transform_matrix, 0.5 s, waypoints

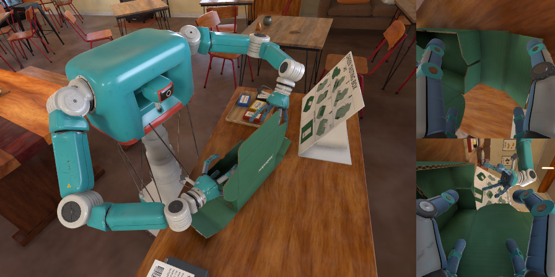R 469 -78 116, 6 100 -6, 70 0 71, 93, tips 0 -54 123, 54 0 123, 0 53 124, -53 0 123. L 479 208 119, -7 -53 -84, -67 65 -35, 126, tips 0 73 123, 73 0 123, 0 -73 123, -73 0 123. Base. Camera 768 -484 719, -49 56 -67, 79 60 -8
right matrix: -0.711 0.700 0.064 0.469 0.090 0.000 0.996 -0.078 0.697 0.714 -0.063 0.116; gripper: 0.093; thumb: 0.000 -0.054 0.123; index: 0.054 0.000 0.123; middle: 0.000 0.053 0.124; ring: -0.053 0.000 0.123
left matrix: -0.741 -0.668 -0.074 0.479 -0.537 0.654 -0.533 0.208 0.404 -0.355 -0.843 0.119; gripper: 0.126; thumb: 0.000 0.073 0.123; index: 0.073 0.000 0.123; middle: 0.000 -0.073 0.123; ring: -0.073 0.000 0.123
base: 0.000 0.000 0.000

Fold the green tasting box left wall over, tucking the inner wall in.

right matrix: -0.704 0.708 0.062 0.468 0.085 -0.003 0.996 -0.078 0.705 0.706 -0.058 0.106; gripper: 0.098; thumb: 0.000 -0.058 0.122; middle: 0.000 0.053 0.123; ring: -0.062 0.000 0.122
left matrix: -0.736 -0.674 -0.057 0.481 -0.404 0.505 -0.762 0.222 0.543 -0.538 -0.645 0.055; thumb: 0.000 0.072 0.123; index: 0.073 0.000 0.124; middle: 0.000 -0.074 0.123
